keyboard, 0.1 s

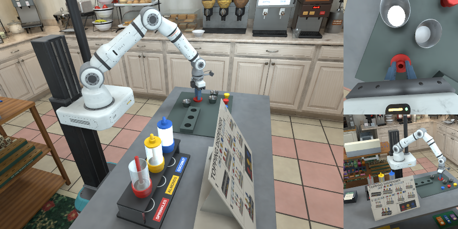R 129 657 1215, 0 100 0, 34 0 -94, 24. Base. Camera 690, -3 54 84, 100 6 0

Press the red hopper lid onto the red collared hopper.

> r4 x13
